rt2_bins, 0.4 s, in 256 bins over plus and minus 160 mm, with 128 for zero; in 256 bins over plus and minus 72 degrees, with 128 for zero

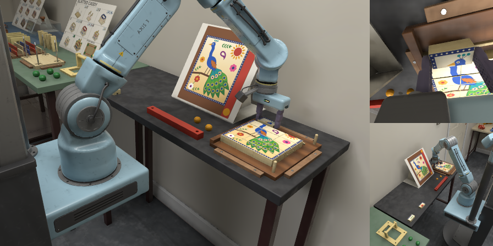R 529 -219 41, 0 0 -100, 0 -100 0, 55. Base. Camera -249 -681 443, 63 64 -45, 73 -68 4

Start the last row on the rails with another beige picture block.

0 128 128 124 128 128 128 8 128 128 128
